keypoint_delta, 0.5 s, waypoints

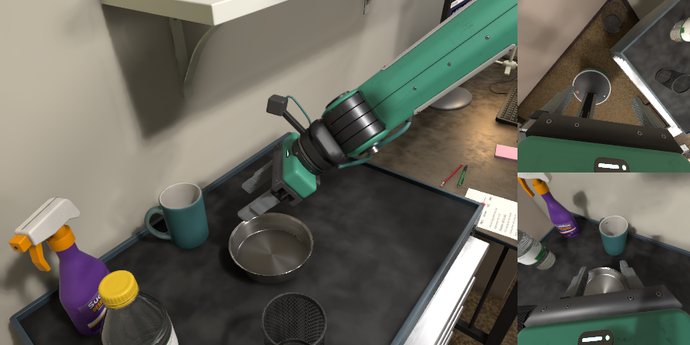R -43 402 479, -76 64 4, 6 0 100, 61. L 2 238 -39, 0 100 0, 8 0 100, 110. Camera 526, -4 59 81, 100 7 0

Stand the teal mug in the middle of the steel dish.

R439502562518500424486501521 L499500500499501500499501500
